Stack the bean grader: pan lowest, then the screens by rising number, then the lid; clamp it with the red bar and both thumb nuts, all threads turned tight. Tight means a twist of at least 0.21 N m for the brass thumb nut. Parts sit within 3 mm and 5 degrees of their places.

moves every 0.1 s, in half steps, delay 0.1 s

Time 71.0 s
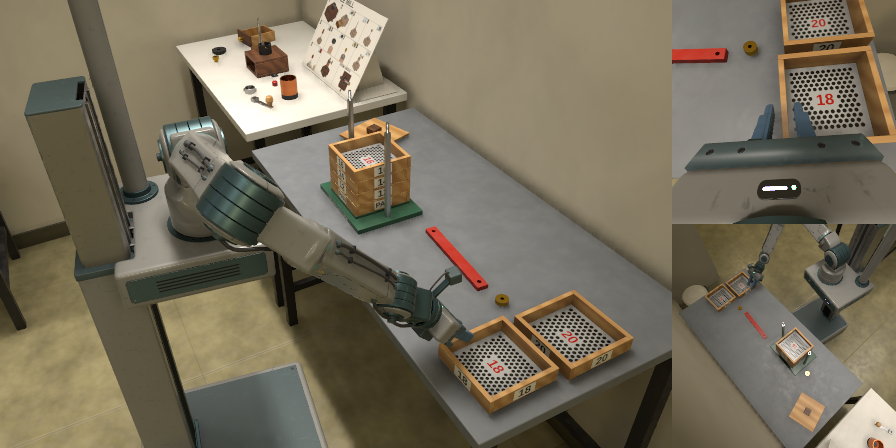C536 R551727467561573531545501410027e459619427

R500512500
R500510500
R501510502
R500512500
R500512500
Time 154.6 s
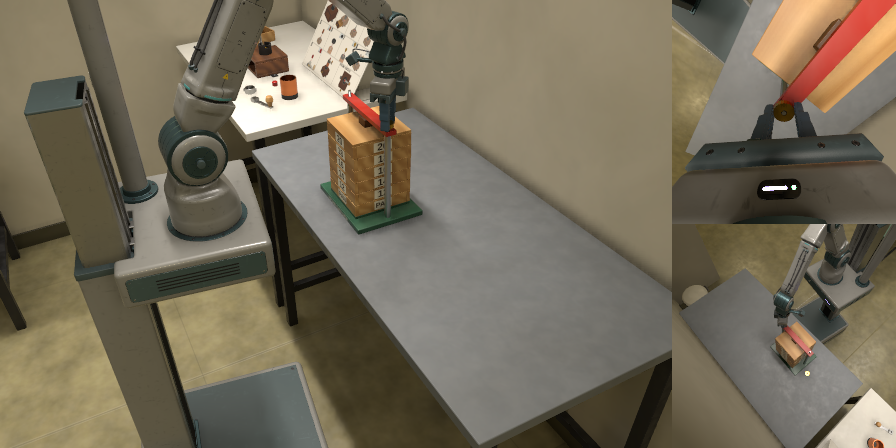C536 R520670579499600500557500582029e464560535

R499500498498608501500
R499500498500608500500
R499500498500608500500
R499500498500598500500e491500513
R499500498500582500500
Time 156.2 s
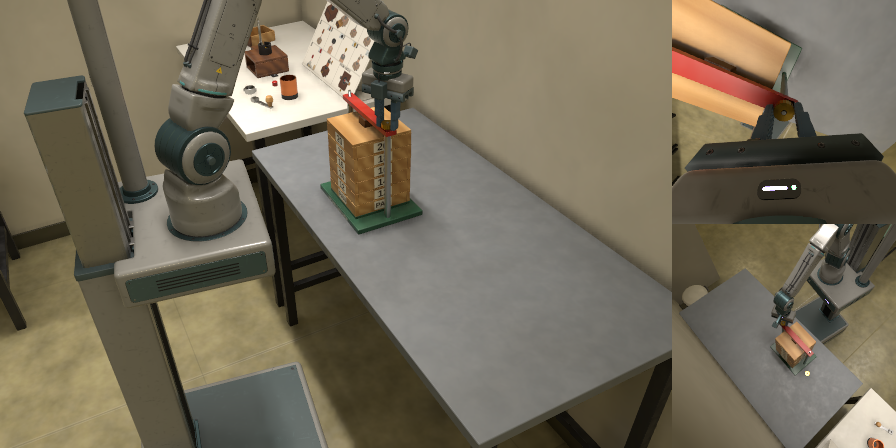C536 R520670579500600501580501440029e459560542

R502498499500514500500
R502498499500518500500
R500498500500516500500
R499500498500510500500
hold
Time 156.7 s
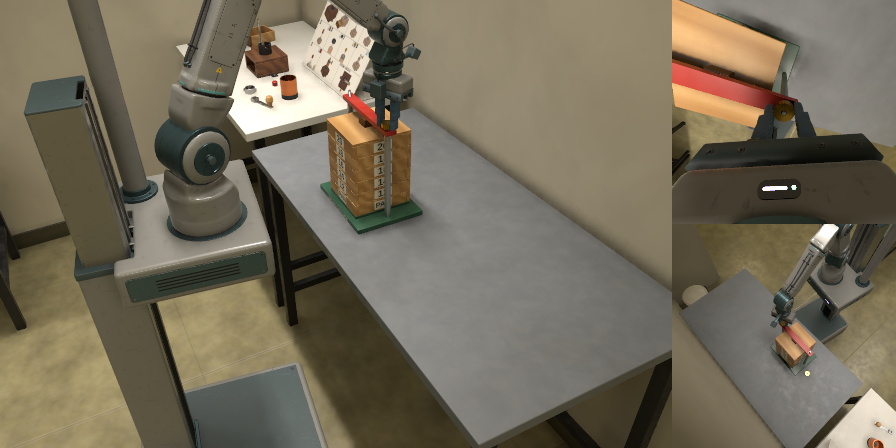C536 R520670579499600501573501432028e458560543

hold
R499500498500506500500
R499500498500512500500
R499500498500514500500
R500500500500512500500
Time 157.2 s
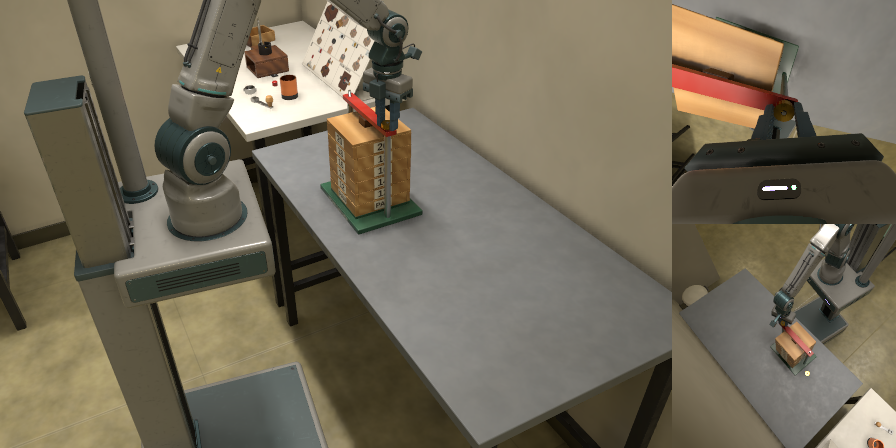C536 R520670579500600501569501428028e458560543

R500500500500508500500
hold
hold
R502500499500504500520
hold
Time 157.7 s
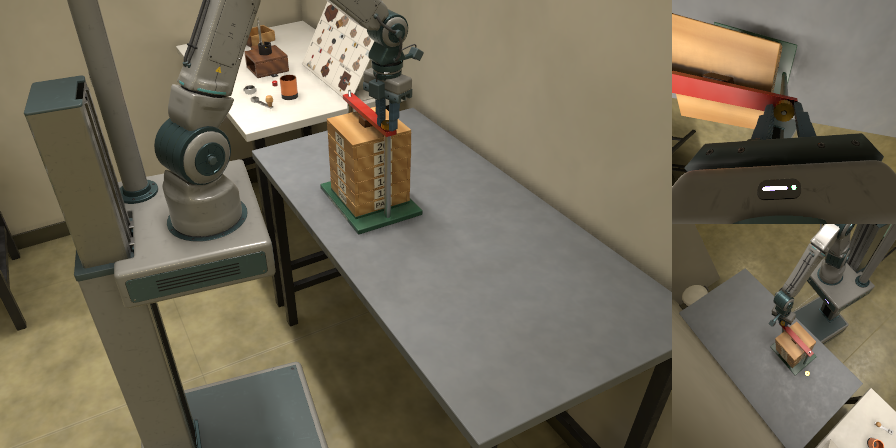C536 R520670579500600501567501425033e458560543

hold
hold
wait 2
R500472500
R497446505
R494442527505502494500
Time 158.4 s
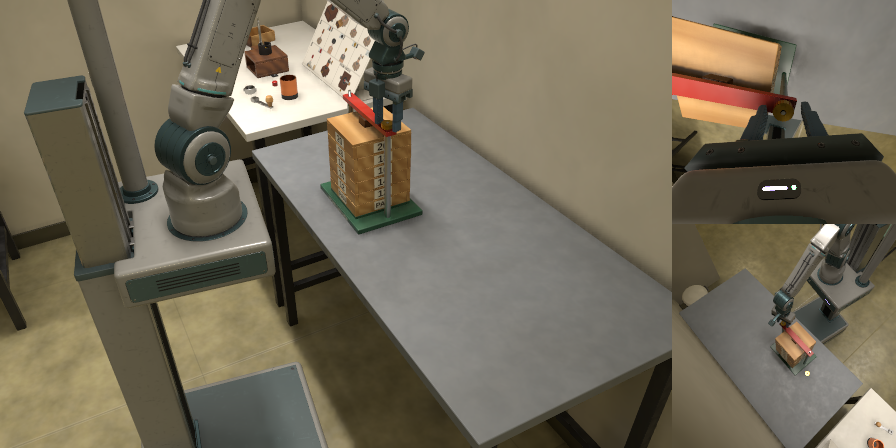C536 R520667579500600501566501425048e456559542

R491458555511504486500
R488476579513506481500e458494519
R483486591517506480500e445502546
R480492600517506480500e436508563
R479496603516508478500e431512569
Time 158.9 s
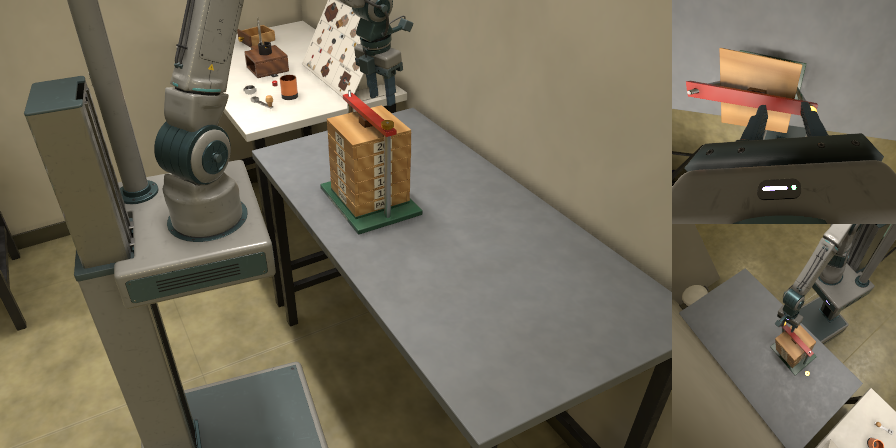C536 R517659597513598512562501422048e444558549

R475500604518508476500e423520571
R464506603518508476500e412528575
R454512604516508476500e403540579
R449518601514510477500e393552582
R445526596515510479500e384568581
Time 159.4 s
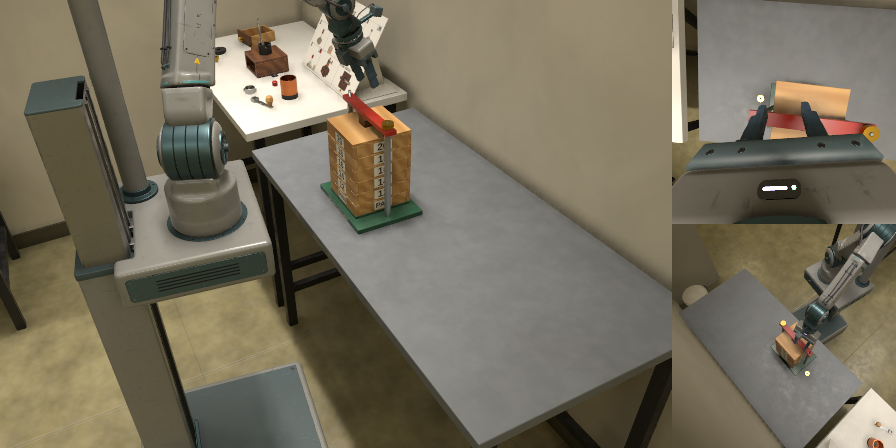C536 R506661626536590524555500417048e420567569

R441532589513512479500e377588579
R445542581513512479500e381606576
R455560572513510479500e394620570
R468582553509510483500e412630562
R485598534508508485500e442620551
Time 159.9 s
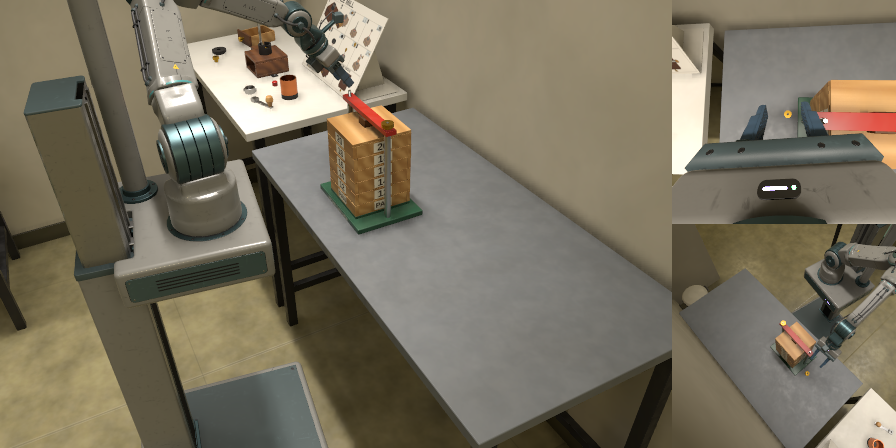C536 R494672645552580529547501412048e391595588

R500606515507506488500
R511610497505506490500
R519610488504506493500e534538529
R523610485503504495500e536546531
R520606484501502496500e514582531
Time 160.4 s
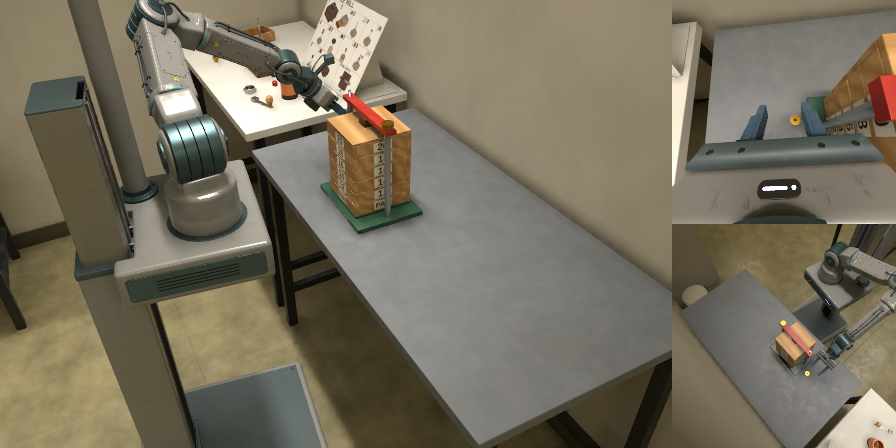C536 R496701647562573529542501409048e394612598

R520600484501502496500e487618527
R514588490503502497500
R510576493503502497500
R508564493
R503552497
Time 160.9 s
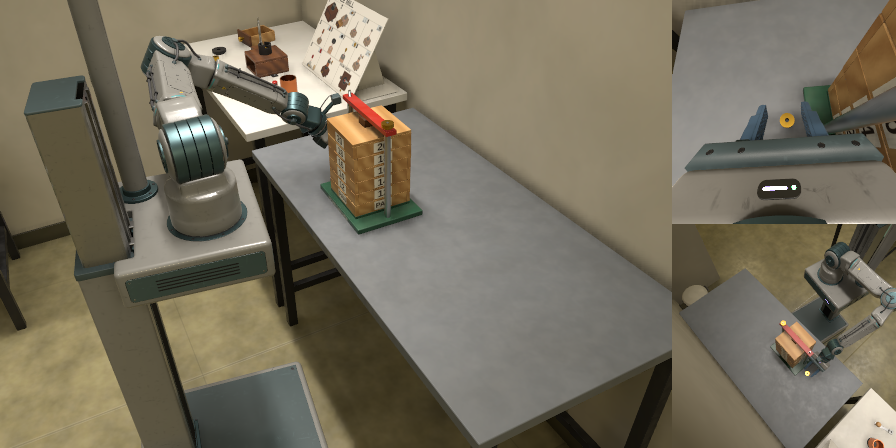C536 R500725643565571528540500408048e391639602

R500536500
hold
R500504500
hold
hold
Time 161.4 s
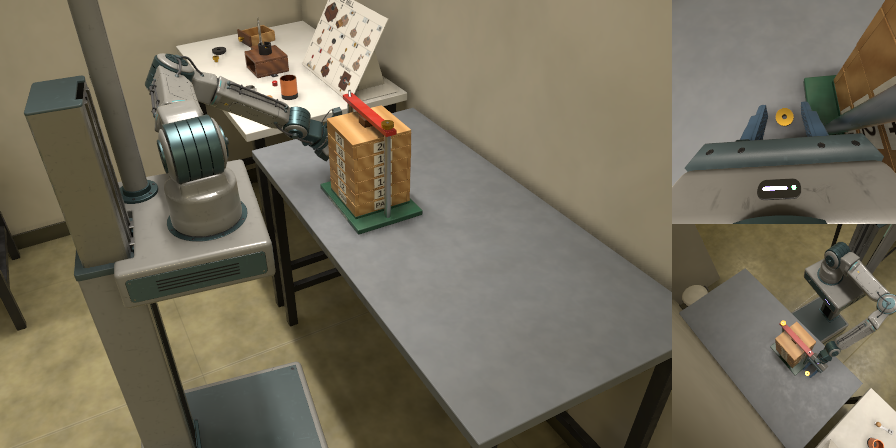C536 R500731643565571529540501408048e392644602

R500502500
R500506500
R500510500
R500510500
R500510500
R500512500
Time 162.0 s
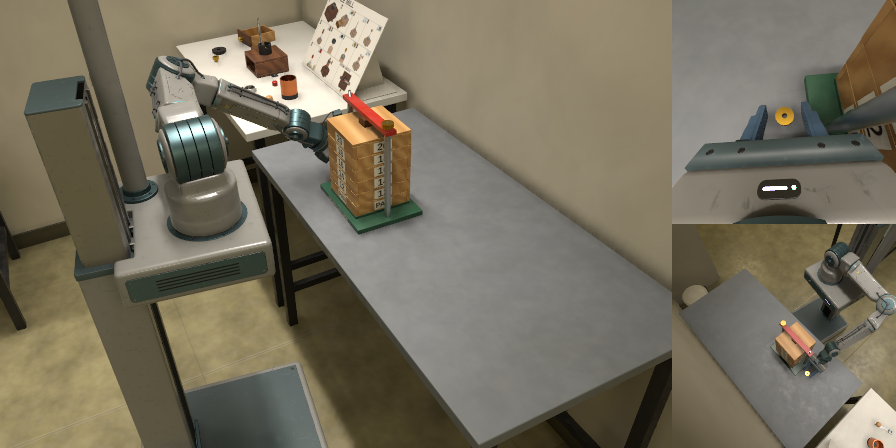C536 R500733643565571529540500408048e392645602

R499512498
R499512498
R500510500
R500512500e502516499
R500510500e495516497
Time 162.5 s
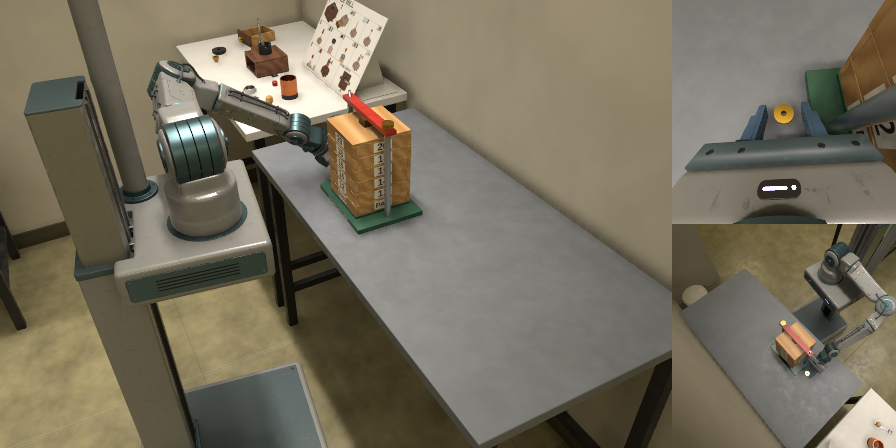C536 R500736643565571528540500408048e392649602

R500506500
hold
hold
hold
R500500500500500500460
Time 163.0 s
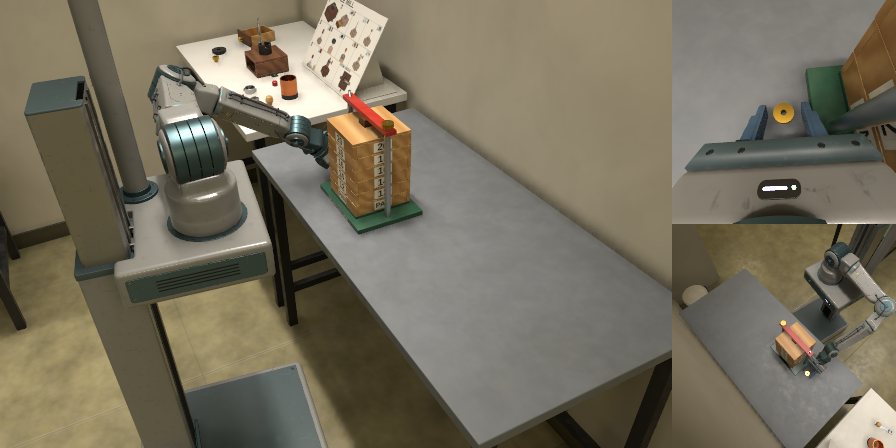C536 R500737643565571529540501408048e392650602

R500500500500500500460
R500500500500500500460
R499500498500500500490
R500500500500500500490
R500500500500500500490
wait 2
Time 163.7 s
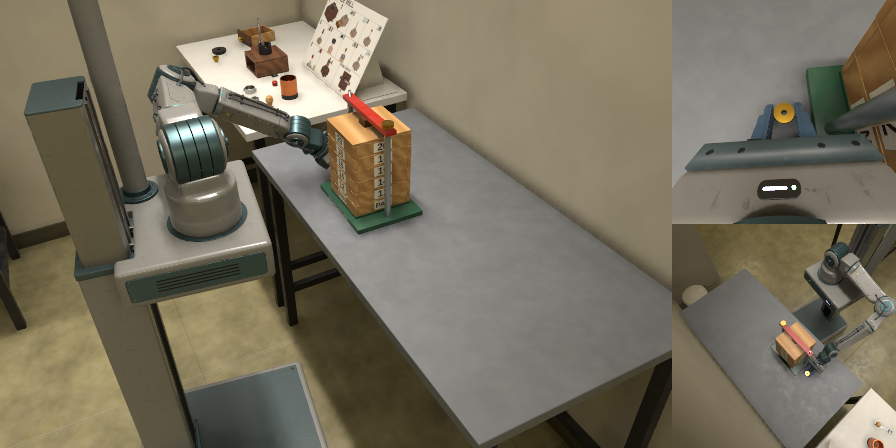C536 R500738643565571529540501408029e392650602

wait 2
R500474500
R500446500
R498420501
R496408499e496408495
R490396503500498500500e497398489
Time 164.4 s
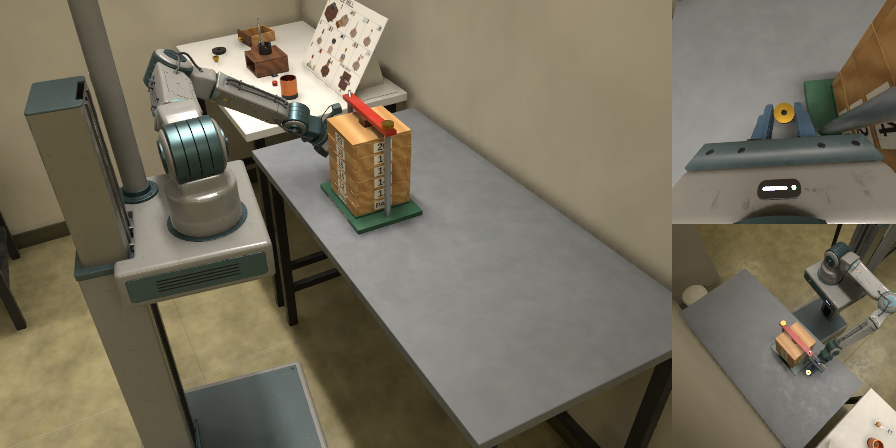C536 R500720644564571529540501408029e391636602

R487390504500496500500e499388482
R483388507500496500500e506374473
R481390508500496500500e516368464
R481392508500494500500e520370454
R481390508500494500500e497406455
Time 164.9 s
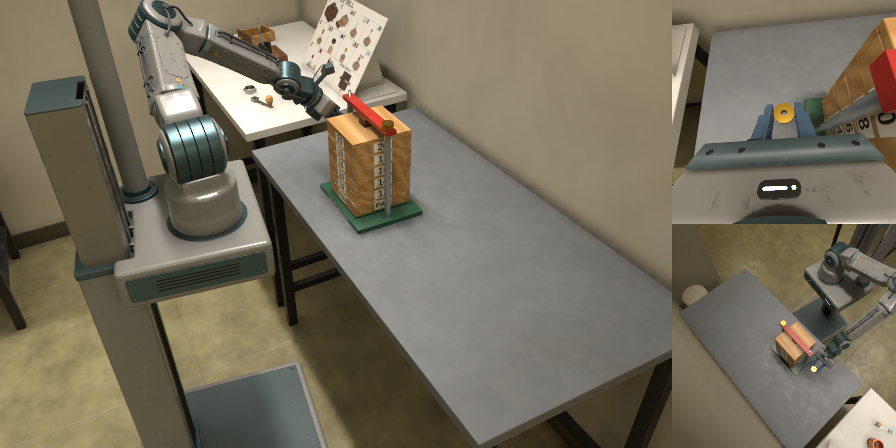C536 R495691646563571532545501411029e393604593

R481390506500496500500
R483390499500496500500
R490394488
R501402477e461490474
R513424461499502498500e473492479
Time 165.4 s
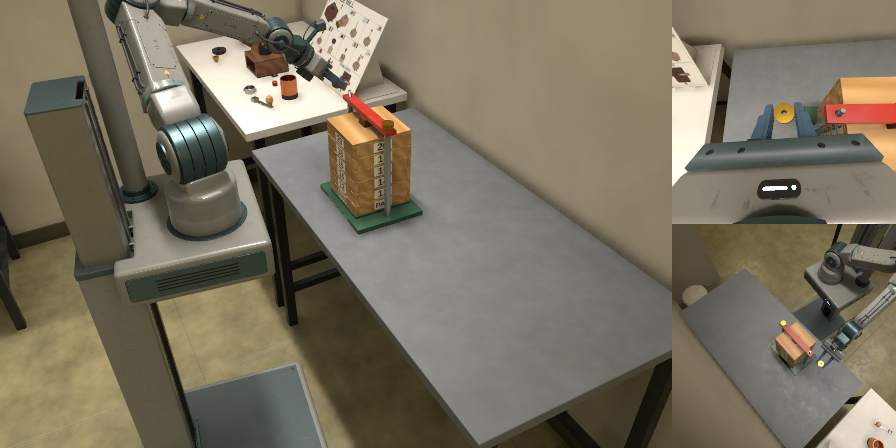C536 R492665644562571534547501412029e384593584

R525446444499506498500
R534464433500508500500
R534480433499510502500
R525504451498508501500
R514526469500506500500
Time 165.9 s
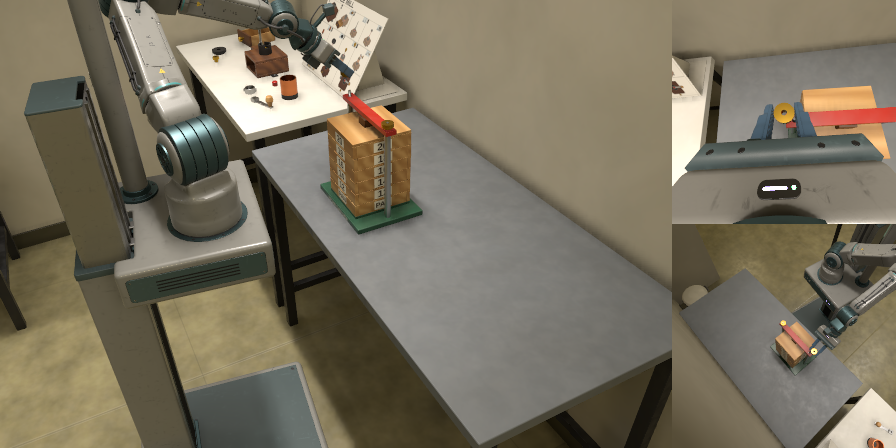C536 R499658629564571529541501409029e386587579

R506536484
R502530493
R500516500
R498506501
hold
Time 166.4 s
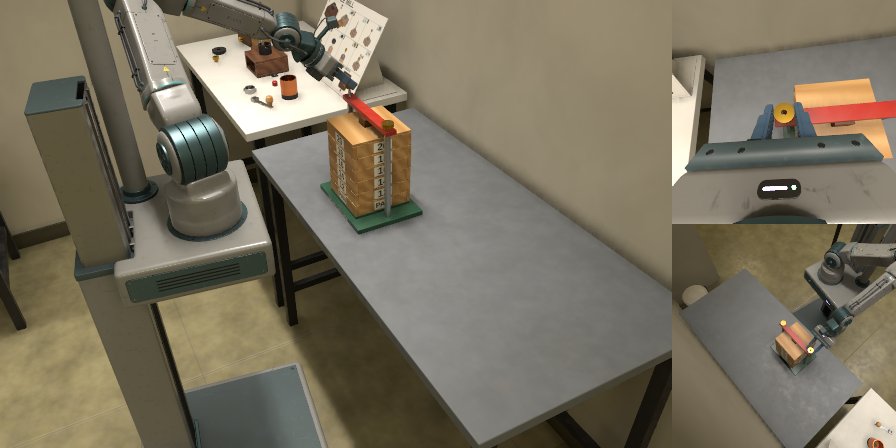C536 R500664627564571529540501408029e388585580

hold
hold
R501500504
R501504504498500499500
R503508503
R501510502500500500500
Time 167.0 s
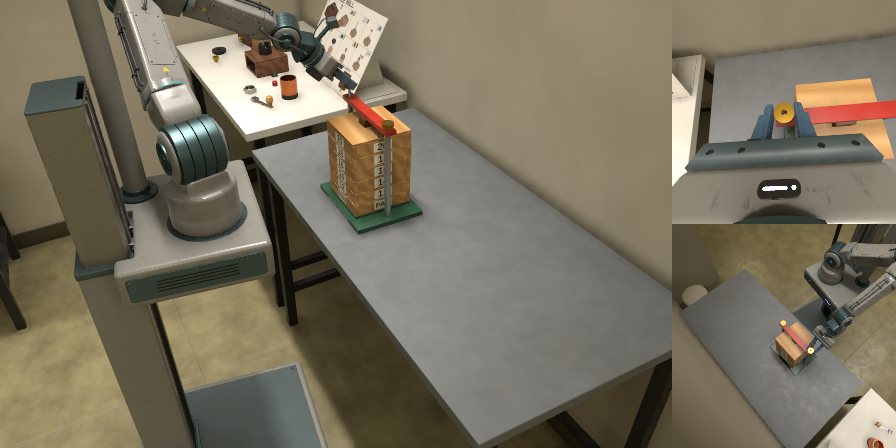C536 R500664627565571528540500408029e388587581

R499510498
R501510498
R501516498
R500500500
hold
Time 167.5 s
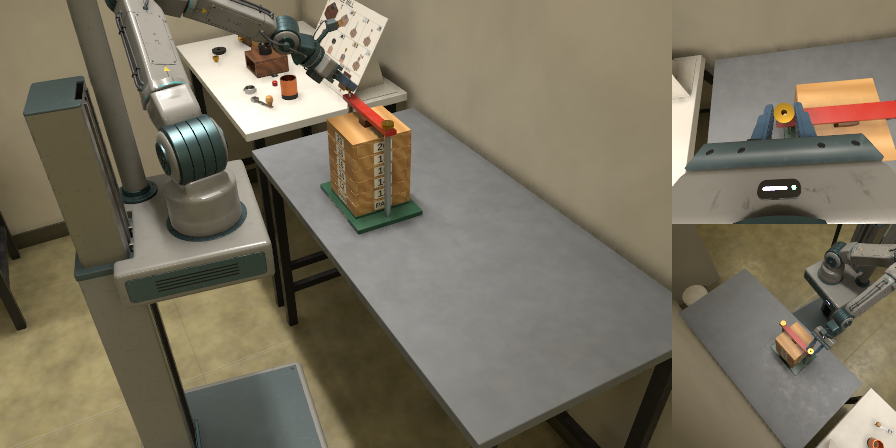C536 R500665628565570529540501408029e389586581

R502496501500500500500
hold
hold
hold
R499498498
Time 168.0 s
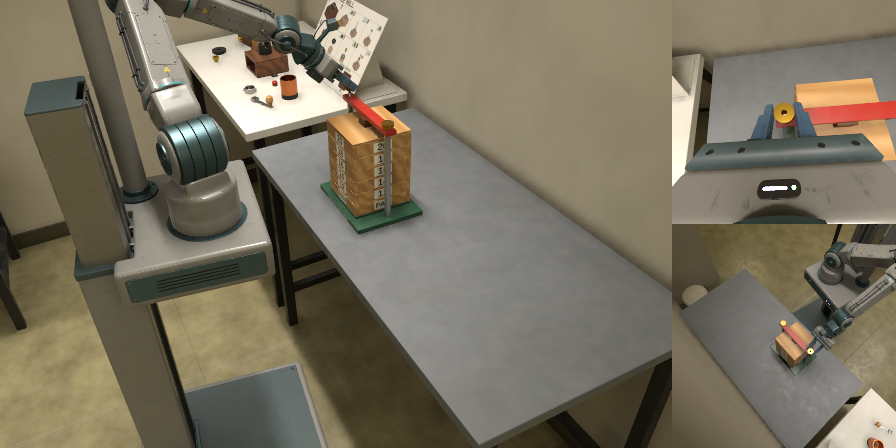C536 R500665628565571528540500408029e389586581

R499494498
hold
R499498498
hold
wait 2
R500500500501500502500
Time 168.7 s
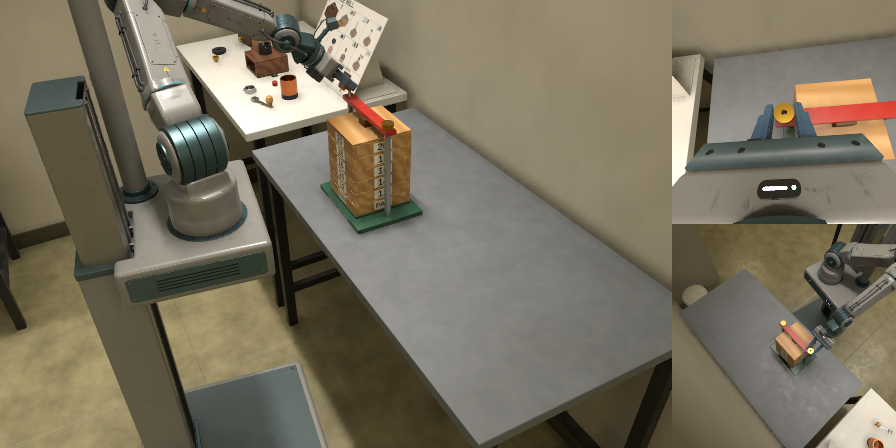C536 R500665627565571528540500408029e388586580

R498502501
R500506500
R500510500
R500510500
R500510500
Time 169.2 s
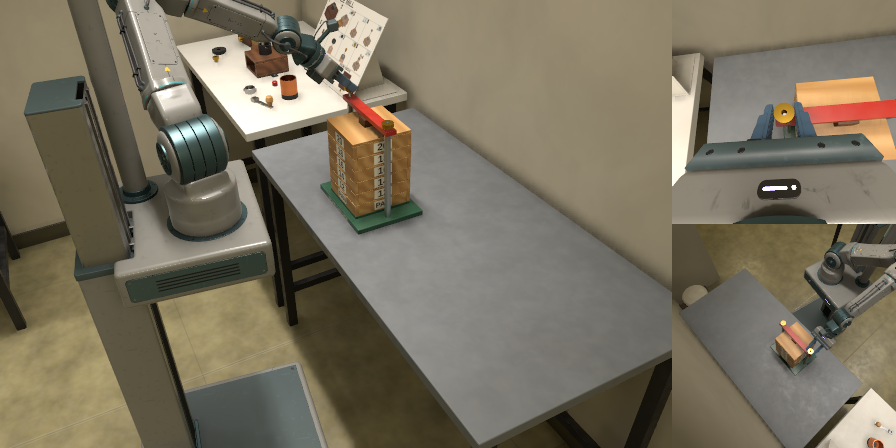C536 R500666628564571529540501408029e389586581

R499512498
R499512498
R500510500
R500510500
R500500500
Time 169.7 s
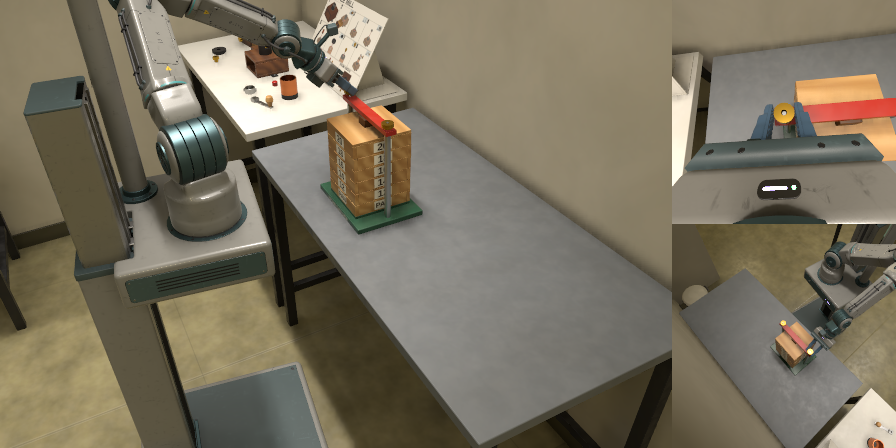C536 R500668627565571529540501408029e391585581

hold
hold
hold
hold
hold
R500500500500500500515
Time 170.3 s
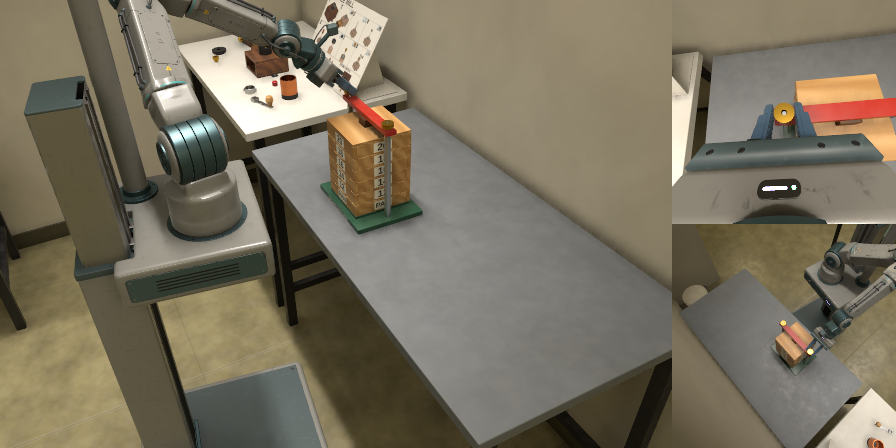C536 R500668627564571529540501408031e390585581

hold
hold
hold
R500500500499500502500
R500502500497500509500
R500504500494500516500
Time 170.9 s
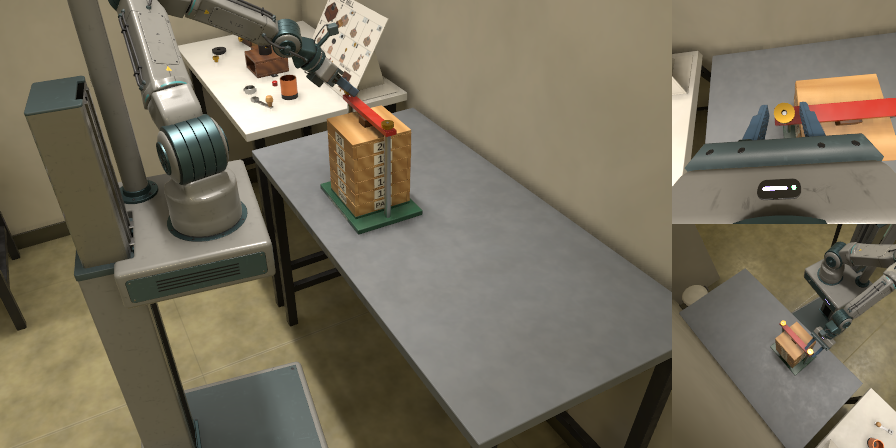C536 R500668628561574527540501408044e390586582

R501504498490500524500
R499504498488500529500
R499504498486500531500
R499504498486502531500
R499504498485502534500
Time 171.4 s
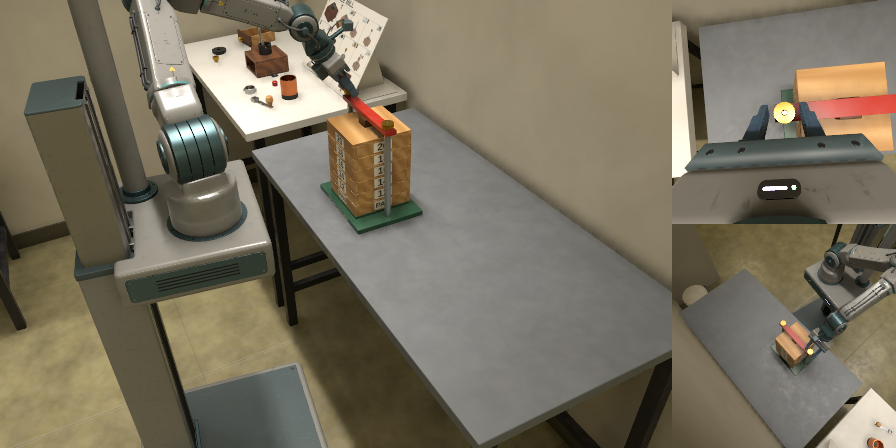C536 R500669627542589519539501408044e398588586

R498502499485500534500
R498502499487500533500e554508519
R497500497486500531500e549520523
R498502499488500529500e543528525
R498502499491500526500e540528523
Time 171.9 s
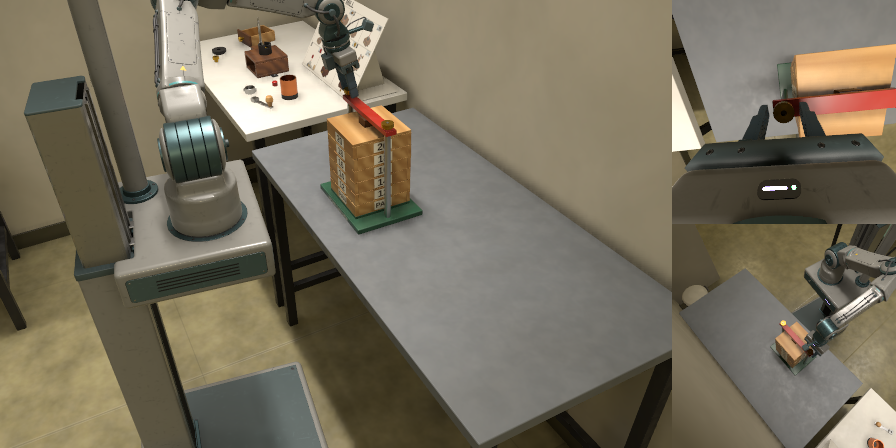C536 R499670627515599506539500408044e411592592

R498500499492500521500e535524519
R499498498493500517500e530520516
R500500500496500514500
R499500498497500509500e517512509
hold
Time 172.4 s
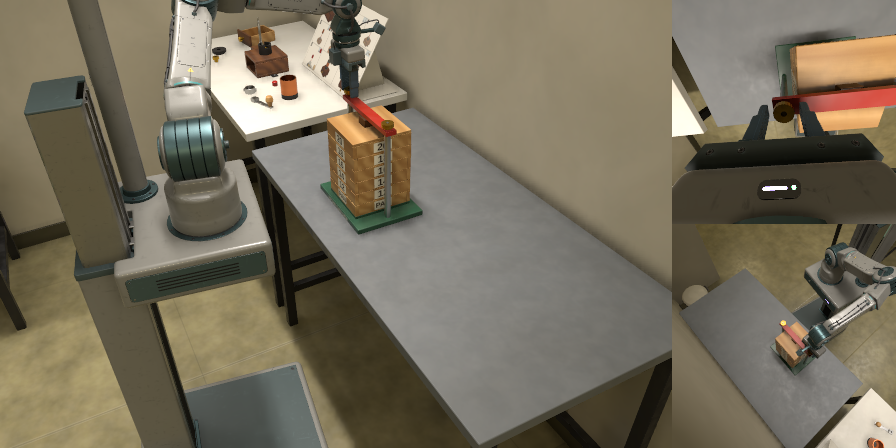C536 R499670627500600501539501408044e418597595

hold
hold
hold
R500500500500500500496
hold
hold
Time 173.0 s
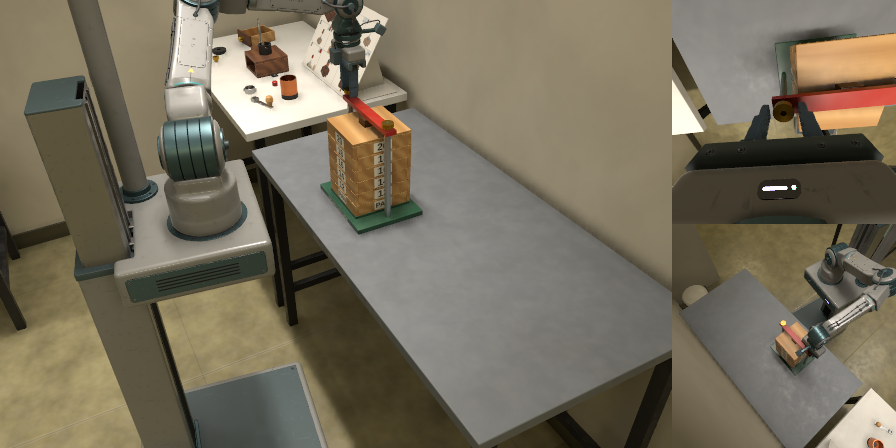C536 R499670627500600500539500408040e418597595

hold
R500500500500490500500
R500500500500452500500
R500500500501412502500e513478488
R501498498501392502500
R502500499500390500500
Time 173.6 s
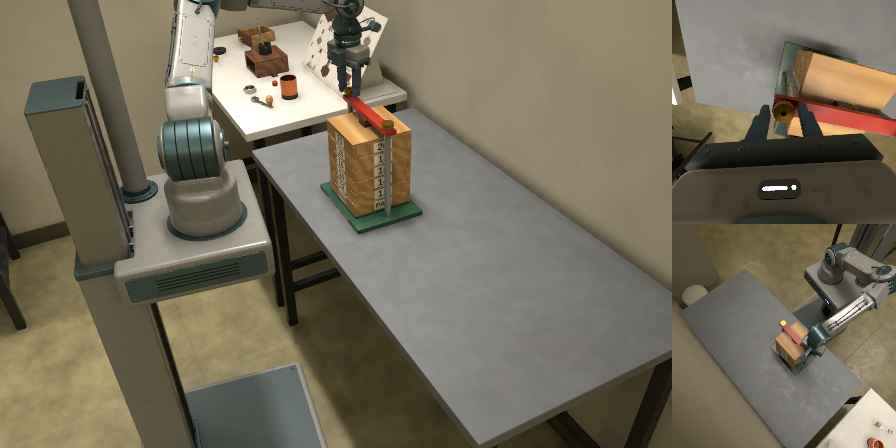C536 R499670627499600500580501441040e420593593

R500500500500390500500
R500500500500390500500e515474481
R500498500500390500500
R499500498498390501500
R501498498500390500500
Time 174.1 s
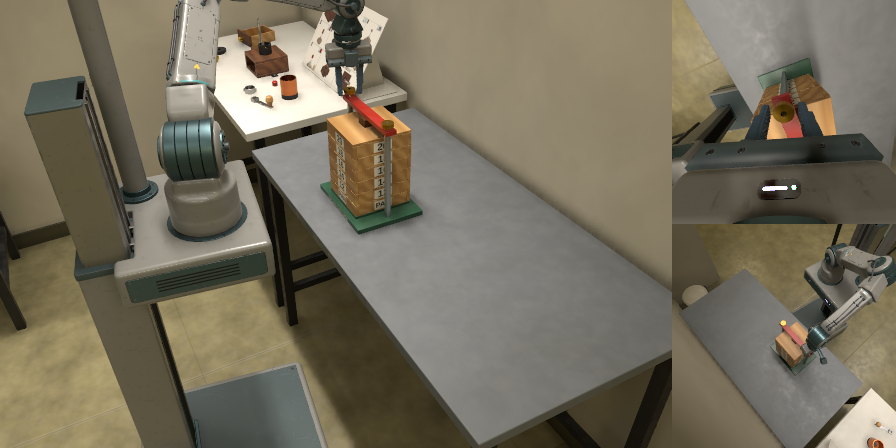C536 R499670627499600499593501536040e425585588

R502500499500390500500e519474480
R500500500500390500500
R500500500498390501500
R500498500500390500500e521478479
R500498500500390500500
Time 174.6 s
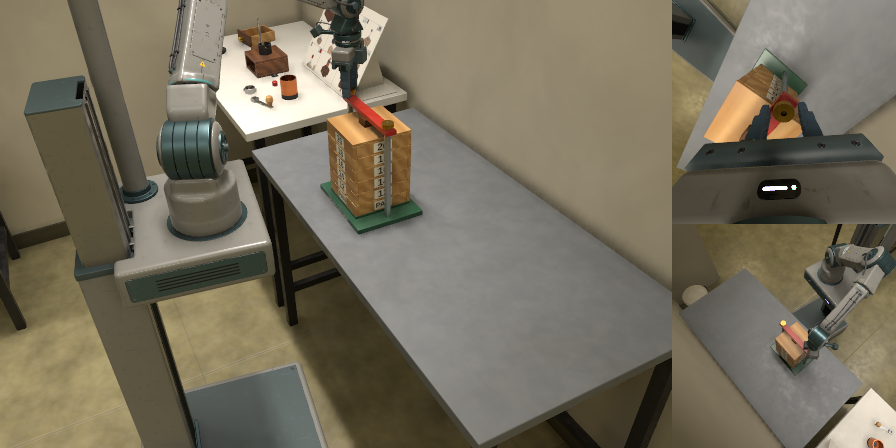C536 R499670627500600499519501598040e431578582

R500500500500390500500
R502500499498390501500
R501500498498390501500e525486478
R500500500500390500500
R498500501500390500500
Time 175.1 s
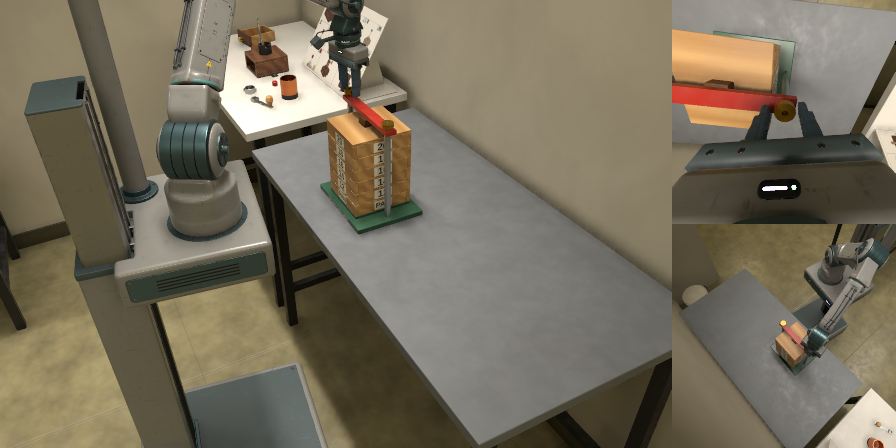C536 R499670627501600500427501568040e437574576

R500498500500390500500e523486480
R500500500498390501500
R500500500498390501500
R502500499500390500500
R502500499501390502500e524492482
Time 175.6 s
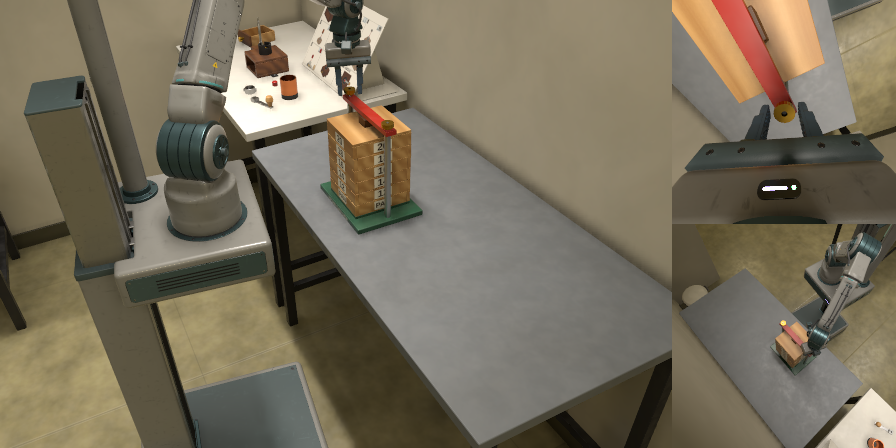C536 R499670627501600501403501475040e445571570

R498500499498390501500
R498500501498390501500
R500500500500390500500
R501500498501390502500
R499500498500390500500e522498483
